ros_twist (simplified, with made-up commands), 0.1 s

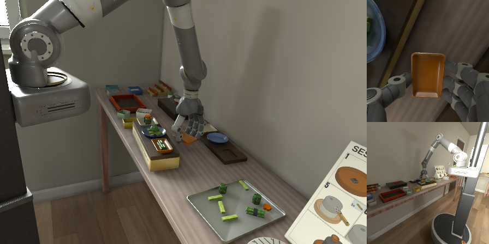R 569 -98 67, 0 1 -100, 100 4 0, 56, tips 0 -41 176, 30 38 178, 0 38 178, -30 38 178. Base. Camera -198 -781 580, 67 62 -40, 70 -70 9

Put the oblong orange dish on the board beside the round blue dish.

twist: {linear: {x: 0.016, y: -0.020, z: 0.028}, angular: {x: 0.00, y: 0.00, z: -0.04}}
gripper: {position: 0.041}
thumb: {thumb_x: 0.000, thumb_y: 0.000, thumb_z: 0.000}
index: {index_x: 0.000, index_y: 0.000, index_z: 0.000}
middle: {middle_x: 0.000, middle_y: 0.000, middle_z: 0.000}
ring: {ring_x: 0.000, ring_y: 0.000, ring_z: 0.000}
cmd_vel: {linear: {x: 0.000, y: 0.000}, angular: {z: 0.00}}
